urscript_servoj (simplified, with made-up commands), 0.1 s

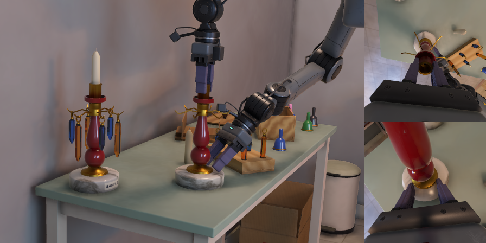R joints 19 24 -73 95 0 -41 -142, 404 50 54, 50 46 -73, 67 -74 0, 56. L joints 113 13 -129 108 -52 11 -4, 433 77 269, 0 0 -100, -9 -100 0, 33. Torso joints 627. Base. Camera 21 1584 518, 29 -93 -22, -95 -31 4
right: servoj([0.3251, 0.4262, -1.2693, 1.6566, 0.0036, -0.7185, -2.4703])
right: rq_move(104)
left: servoj([1.9651, 0.2321, -2.2586, 1.8918, -0.9009, 0.1910, -0.0750])
left: rq_move(165)
set_torso([0.627])
set_base([0.000, 0.000, 0.0000])

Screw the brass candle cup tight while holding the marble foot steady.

right: servoj([0.3254, 0.4188, -1.2712, 1.6381, 0.0014, -0.7140, -2.4703])
left: servoj([1.9751, 0.2275, -2.2651, 1.8910, -0.8924, 0.2004, -0.5400])
left: rq_move(178)
set_torso([0.625])
set_base([0.000, 0.000, 0.0001])
